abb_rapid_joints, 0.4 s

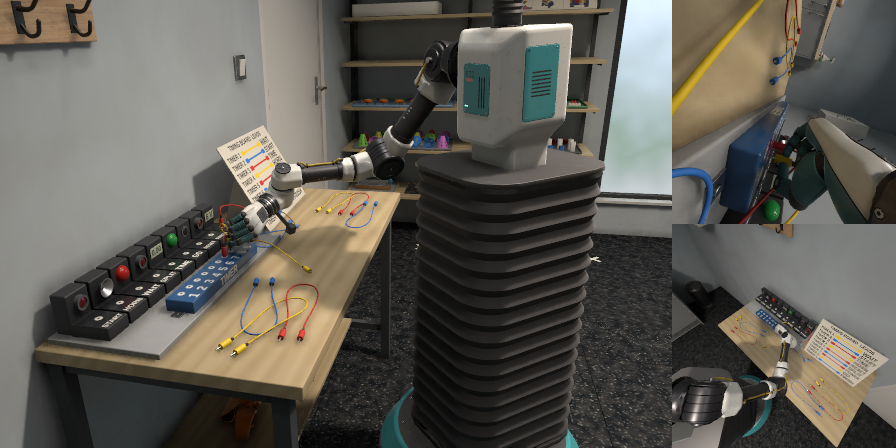R joints 12 33 79 95 -39 -139, 581 -367 788, 89 -15 -42, 19 98 7, 1, tips 17 34 106, 19 56 108, 7 45 62, -10 43 55, -22 42 50. Torso joints 336. Base. Camera 878 947 1307, -40 -85 -34, -90 44 -3
MoveAbsJ [11.8,33.3,78.9,94.8,-39.1,-138.7], vmax, fine, tool0;
g_MoveTo 0.9;
Set_thumb [17.2,34.5,106.2];
Set_index [18.5,56.0,107.9];
Set_middle [6.6,44.7,62.5];
Set_ring [-9.9,43.4,55.3];
Set_little [-21.9,42.1,50.4];
Set_torso [336.5];
Set_base [0.0,0.0,0.0];

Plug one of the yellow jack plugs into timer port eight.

MoveAbsJ [12.1,33.2,76.6,97.0,-39.5,-141.8], vmax, fine, tool0;
g_MoveTo 0.0;
Set_thumb [18.8,49.6,98.1];
Set_index [21.5,42.1,98.9];
Set_middle [6.6,44.5,63.2];
Set_ring [-10.0,43.1,55.5];
Set_little [-21.5,42.1,50.4];
Set_base [0.1,0.1,0.0];
